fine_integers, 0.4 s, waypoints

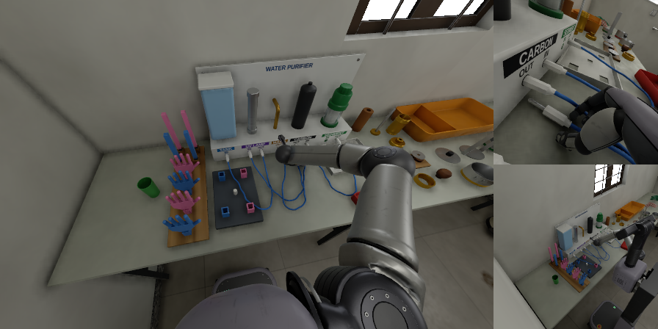R 548 -338 13, 43 -8 -90, -18 -98 0, 14, tips 13 20 105, 12 58 105, 6 36 62, -9 33 56. Base. Head -11 53. Camera 123 -16 621, 59 -11 -80, -19 -98 0
54794,-33783,1273,30075,-2789,6929,1378,1278,2049,10462,1241,5754,10529,564,3621,6244,-868,3346,5565,0,0,0,-1929,9241

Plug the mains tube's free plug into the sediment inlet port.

55735,-34027,1053,30126,-2597,6940,1345,1279,2088,10405,1295,5786,10535,553,3633,6265,-816,3424,5630,-19,2,-3,-1931,9242
